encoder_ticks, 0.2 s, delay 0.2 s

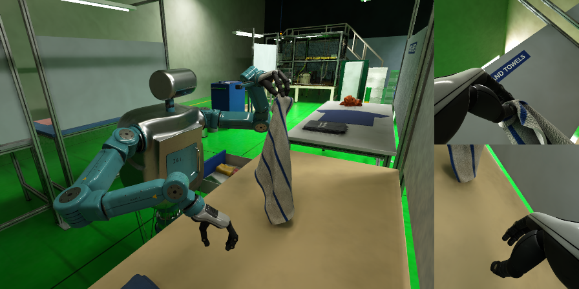R joints 66 61 -52 110 69 -66 13, 535 -264 923, 0 0 -100, 86 50 0, 47, tips 15 16 124, 21 78 125, 4 78 125. L joints 91 29 -28 115 44 -82 33, 558 116 1311, 67 -31 -67, -61 28 -74, 0, tips 15 -39 124, 22 -53 127, 5 -54 124. Torso joints 249. Base. Camera 876 -701 1435, -57 75 -34, 80 59 -3
2800,2739,1453,3296,2835,1298,2195,47,15,16,124,21,78,125,4,78,125,3088,2376,1727,3357,2547,1111,2425,0,15,-39,124,22,-53,127,5,-54,124,249,0,0,2048

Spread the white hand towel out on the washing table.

2800,2739,1453,3296,2835,1298,2195,47,15,16,124,21,78,125,4,78,125,3088,2376,1727,3357,2547,1111,2425,0,20,-76,104,18,-24,111,5,-44,119,249,0,0,2048
